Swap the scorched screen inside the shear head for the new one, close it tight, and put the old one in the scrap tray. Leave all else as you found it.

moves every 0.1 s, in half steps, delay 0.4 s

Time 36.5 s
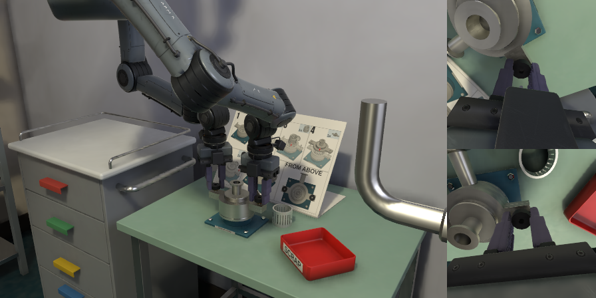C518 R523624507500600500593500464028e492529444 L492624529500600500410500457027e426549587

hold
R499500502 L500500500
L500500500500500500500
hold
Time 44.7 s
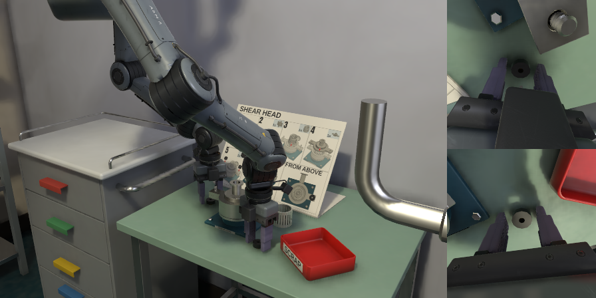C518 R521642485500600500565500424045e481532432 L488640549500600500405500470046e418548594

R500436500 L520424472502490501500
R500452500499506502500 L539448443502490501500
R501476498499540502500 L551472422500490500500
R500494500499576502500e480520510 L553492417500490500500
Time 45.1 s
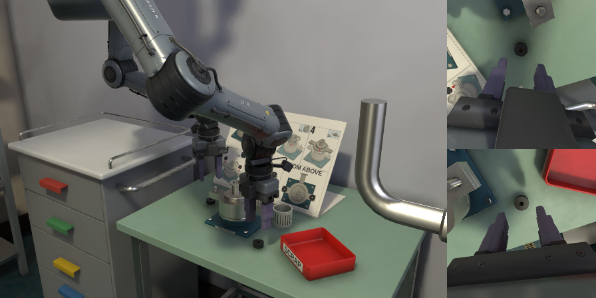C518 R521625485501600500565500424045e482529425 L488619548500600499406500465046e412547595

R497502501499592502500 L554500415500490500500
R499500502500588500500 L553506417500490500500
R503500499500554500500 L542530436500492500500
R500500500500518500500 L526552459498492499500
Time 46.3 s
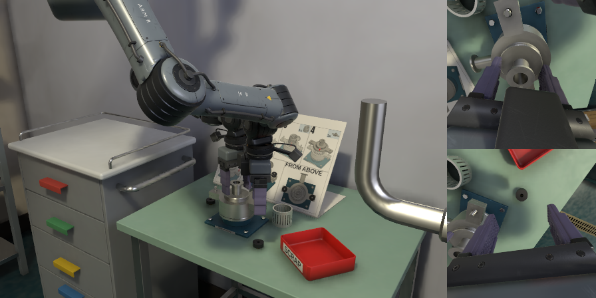C518 R521617485500600500498500400077e478532427 L508622518500600500415500448062e440548575

hold
hold
L500482500
L500464500
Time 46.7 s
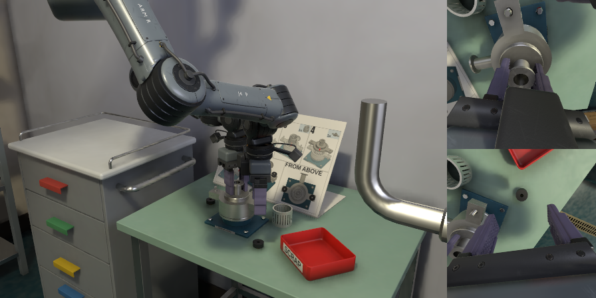C518 R521617485500600500498500400077e477532427 L508622518500600500415500448037e440548575

L503448499
L499446502
L483446507
R498500504500502500500 L464456516
R489500528500512500500 L438476528
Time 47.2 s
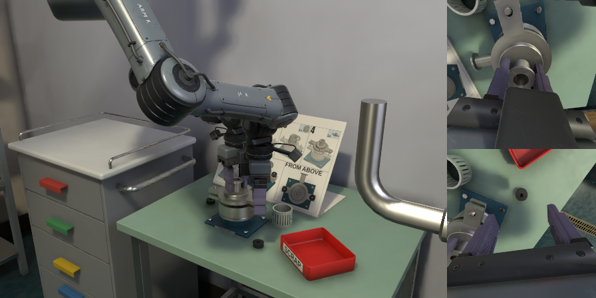C518 R521617485500600500498500400077e477532427 L508617518500600500415500448037e439549576

R479500557500522500500 L417492538
R467502582500526500500 L405498545
R465502592500528500500 L408498542
R466500594500528500500 L424498534
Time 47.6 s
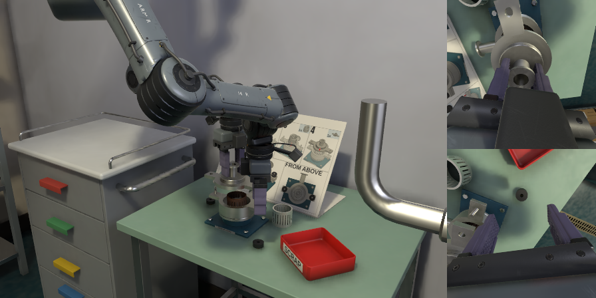C518 R521617485500600500496500400077e477533428 L502608521500600499415500448037e432549582

R467502591500526500500e487524574 L443496526
R472510571500526500500 L470496512
R481516549500524500500
R493510523500516500500
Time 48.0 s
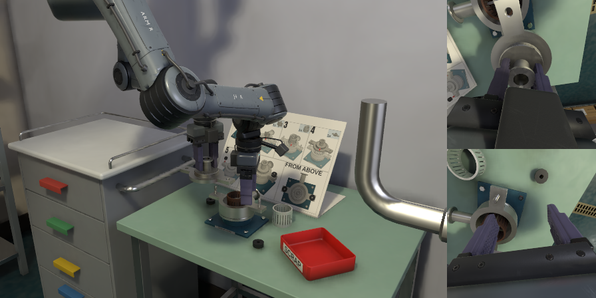C518 R514617504500600500475500403077e476539442 L481608530500600500415500448037e418548597

hold
hold
hold
R500518500
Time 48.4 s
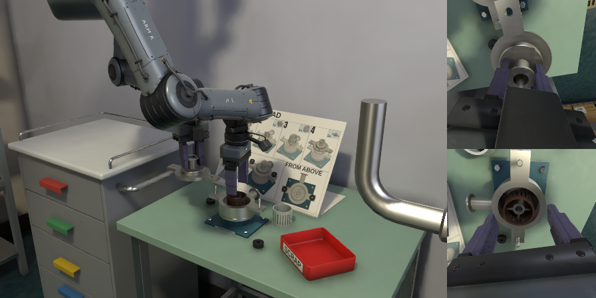C518 R508619518500600500458500409077e473542451 L476608532500600500415500448037e416547600

R500536500
R501538498
R503532499500500500471
R502520501
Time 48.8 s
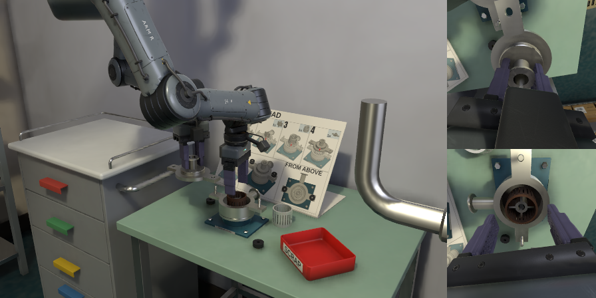C518 R508621518500600500457500410077e473542451 L476608532500600500415500448037e416547600

R500508500
R500502500
R500502500
hold
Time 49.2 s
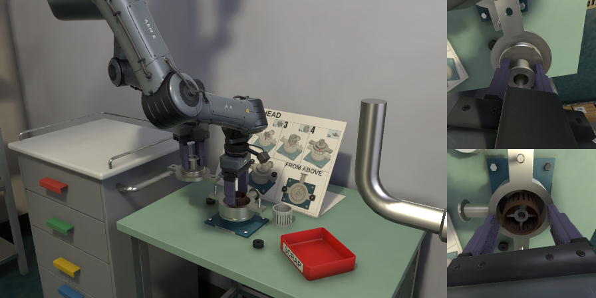C518 R508628518500600500457500410077e474541451 L476608532500600500415500448037e416547600

hold
hold
hold
R500478500500500500504
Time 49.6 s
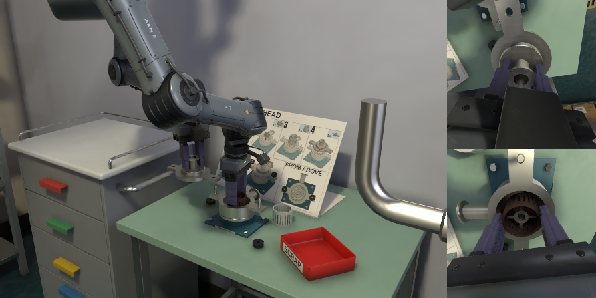C518 R508628518500600500457500410056e474541451 L476608532500600500415500448037e416547600

R499456502
R502442501
R503436504500498500500e505500513
R507448503501498498500e560470491
R511466492498500499500e586452475
R512476479e564458478
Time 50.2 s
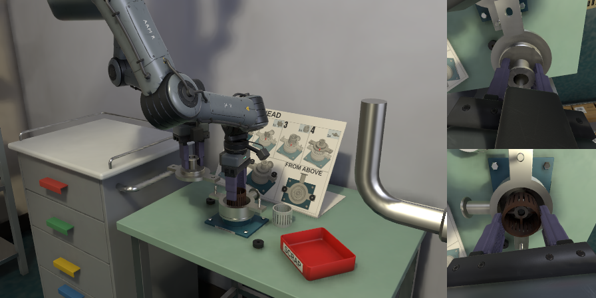C518 R508620518500600500457500410055e473542451 L476608532500600500415500448037e416547600

R509478486e548464483
R526482473e551456472
R556488445e554444453
R571494427e551436445
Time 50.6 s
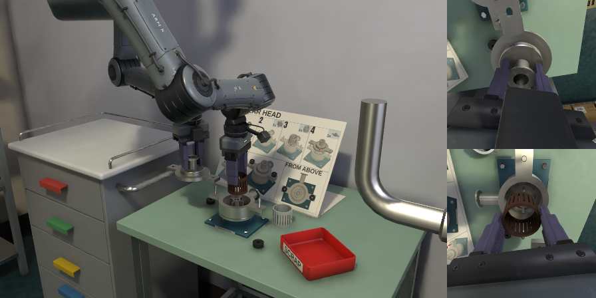C518 R510612517501600500457500410056e486534448 L476608532500600500415500448037e416547600

R571498426e540438448
R571498427e524454456 L499496502
R570498429e511468463
R568500428
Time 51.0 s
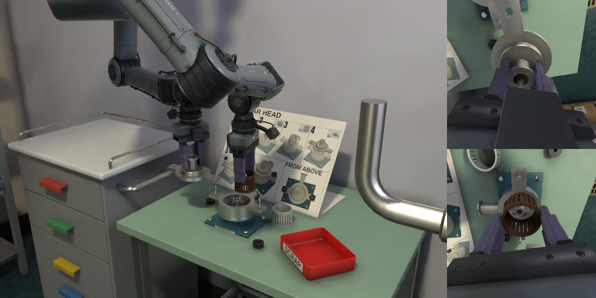C518 R518609508501600500457500410056e497523439 L476608532500600500415500448037e416547600

R569500427
R571500427
R570502429
R559524442
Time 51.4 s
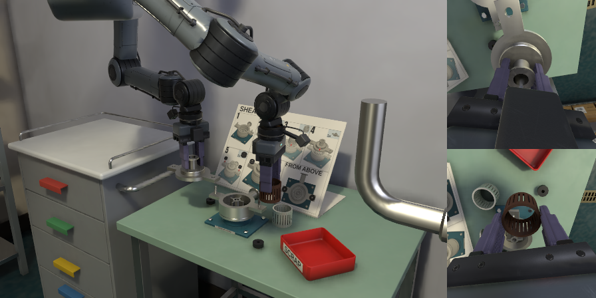C518 R533609492500600500457500410056e501515430 L476608532500600500415500448037e416547600

R542556458
R521570479
R505564494
R500542500
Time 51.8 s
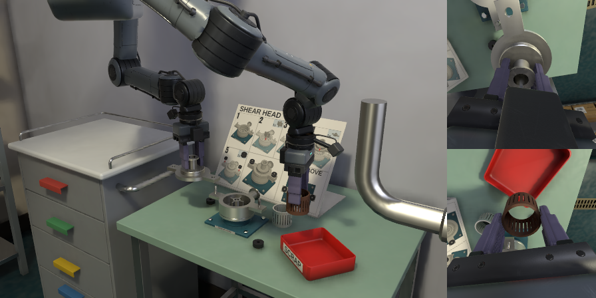C518 R549610476500600500457500410056e503511428 L476608532500600500415500448037e416547600

R499516502
hold
hold
R500522500
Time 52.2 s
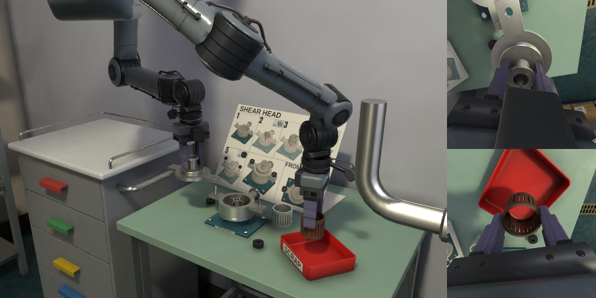C518 R553624472500600500457500410056e503515435 L476608532500600500415500448037e416547600

R501544503
R498548504
R500540500
R503528499
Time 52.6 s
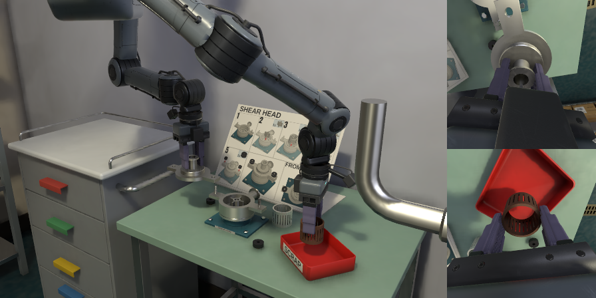C518 R553626472501600500457500410056e503516437 L476608532500600500415500448037e416547600

R502520501500500500522
hold
R500502500
hold
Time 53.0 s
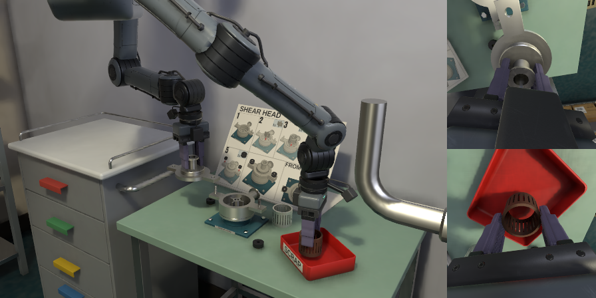C518 R553636473500600500457500410056e502520445 L476608532500600500415500448037e416547600

hold
hold
hold
hold
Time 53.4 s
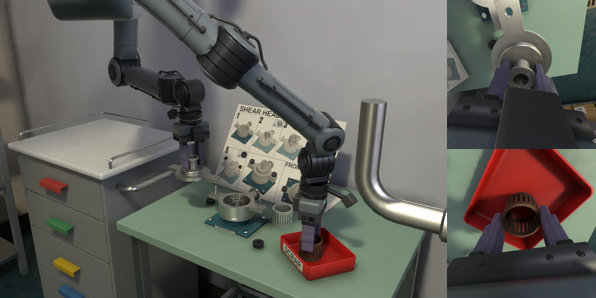C518 R553638473500600500457500410064e502520447 L476608532500600500415500448037e416547600

R500472500
R498446508
R494448535
R484466570
R476484591
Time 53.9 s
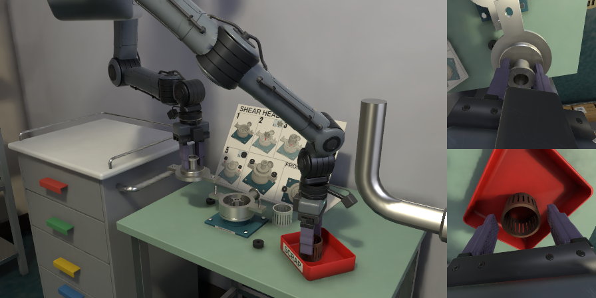C518 R552637473500600500457500410078e502519444 L476608532500600500415500448037e416547600

R475494592
R475498592
R477500593
R477502593
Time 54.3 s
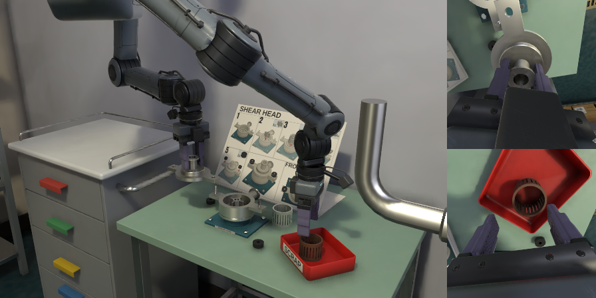C518 R550627483500600500457500410078e503518443 L476608532500600500415500448037e416547600

R478506587
R483518563
R490528535
R498520514
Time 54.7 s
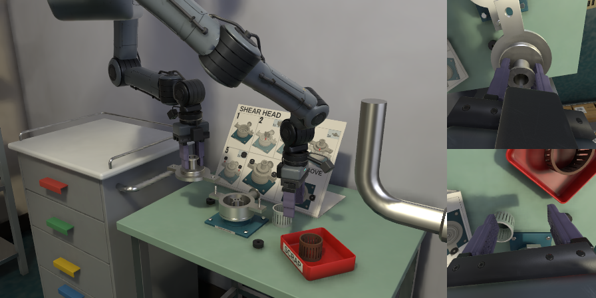C518 R544627504500600500457500410078e503521456 L476608532500600500415500448037e416547600

R500506504
hold
hold
R499514502
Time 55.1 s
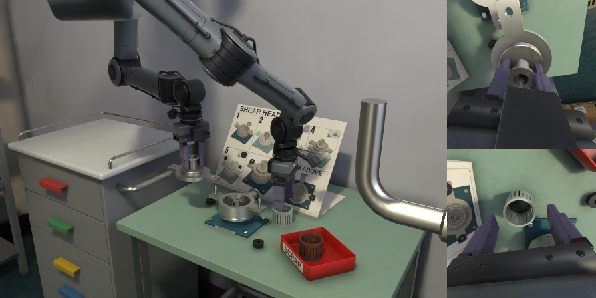C518 R541631516500600500457500410078e502522467 L476608532500600500415500448037e416547600

R501528503
R499528502
R500522500500500500470
R501516498
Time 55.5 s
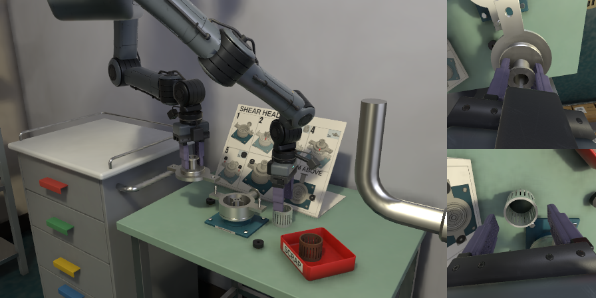C518 R541632516500600500457500410078e501523468 L476608532500600500415500448037e416547600

R499508502
R500504500
hold
hold
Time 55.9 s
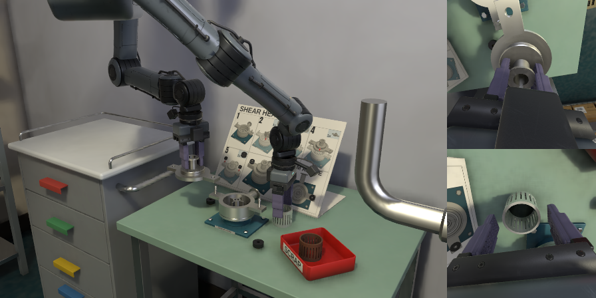C518 R541638516500600500457500410078e500523473 L476608532500600500415500448037e416547600

hold
hold
R500472500
R500444500
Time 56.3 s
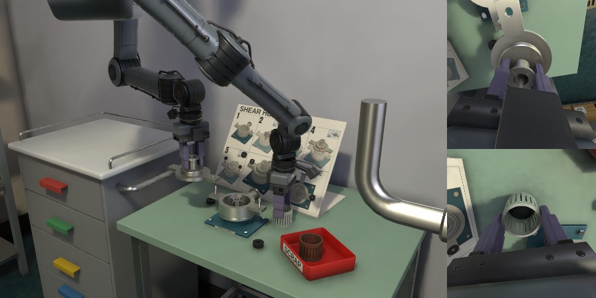C518 R541638516500600500457500410056e500523474 L476608532500600500415500448037e416547600

R504422497
R502410501
R493406501
R479414501
R450444502
